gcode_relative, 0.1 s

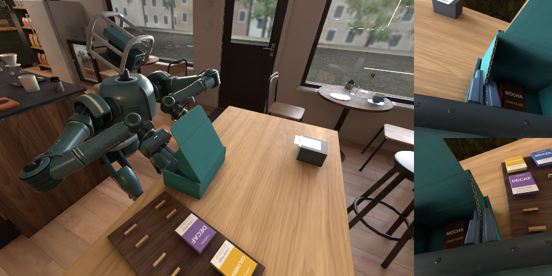R 486 -205 139, 89 2 -46, 0 -100 -5, 3. L 477 10 133, 88 10 -46, 14 -99 4, 3. Base. Camera 830 -595 593, -41 72 -57, 86 51 3

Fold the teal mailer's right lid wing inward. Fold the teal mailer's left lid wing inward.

T1 G91 G1 X-0.8 Y-0.6 Z-0.3 A-0.2 B-0.3 C0.4 S15.6
T2 G91 G1 X-1.0 Y0.9 Z-0.8 A0.0 B0.0 C0.0 S4.9
